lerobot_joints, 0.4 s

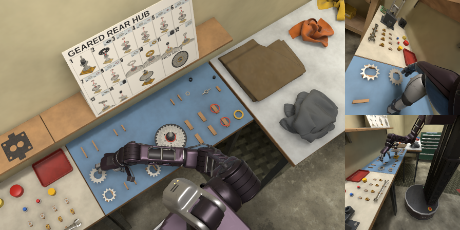R joints 23 14 -46 97 26 -65 0, 450 44 878, 1 0 -100, 67 74 1, 77, tips 12 -5 105, 20 84 105, 5 84 105, -8 34 55, -18 33 50. Torso joints 785. Base. Camera 14 114 2256, 30 -26 -92, -67 -74 -1
{"j1.pos": 22.9, "j2.pos": 14.4, "j3.pos": -45.8, "j4.pos": 97.2, "j5.pos": 26.5, "j6.pos": -65.1, "j7.pos": -0.5, "grip.pos": 95, "thumb_x.pos": 12.5, "thumb_y.pos": -5.2, "thumb_z.pos": 104.5, "index_x.pos": 20.1, "index_y.pos": 83.9, "index_z.pos": 105.1, "middle_x.pos": 5.5, "middle_y.pos": 84.1, "middle_z.pos": 105.2, "ring_x.pos": -8.3, "ring_y.pos": 33.6, "ring_z.pos": 55.3, "little_x.pos": -18.1, "little_y.pos": 33.2, "little_z.pos": 50.0, "t1.pos": 784.5, "forward.pos": 0.0, "left.pos": 0.0, "turn_left.pos": 0.0}

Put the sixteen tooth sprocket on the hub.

{"j1.pos": 28.6, "j2.pos": 5.0, "j3.pos": -47.4, "j4.pos": 77.7, "j5.pos": 26.0, "j6.pos": -56.3, "j7.pos": -4.0, "grip.pos": 95, "thumb_x.pos": 12.4, "thumb_y.pos": -5.2, "thumb_z.pos": 104.5, "index_x.pos": 20.1, "index_y.pos": 84.1, "index_z.pos": 105.1, "middle_x.pos": 5.5, "middle_y.pos": 84.3, "middle_z.pos": 105.2, "ring_x.pos": -8.4, "ring_y.pos": 33.6, "ring_z.pos": 55.3, "little_x.pos": -17.9, "little_y.pos": 33.2, "little_z.pos": 50.1, "t1.pos": 784.5, "forward.pos": 0.0, "left.pos": 0.0, "turn_left.pos": 0.0}
